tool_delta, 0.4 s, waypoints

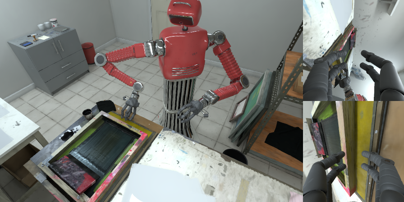R -219 898 793, -40 67 -62, 37 74 57, 40, tips 18 -28 147, 18 28 146, -18 28 147, -18 -28 146. L 143 766 671, -85 19 -49, -10 -97 -21, 34, tips 18 26 147, 18 -25 146, -18 -25 147, -18 25 147. Camera 946, -3 68 73, 100 5 0

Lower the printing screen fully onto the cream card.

R499466469500500500499t500500500i500500500m500500500r500500500 L494546491500500501501t500501500i500501500m500500500r500500500
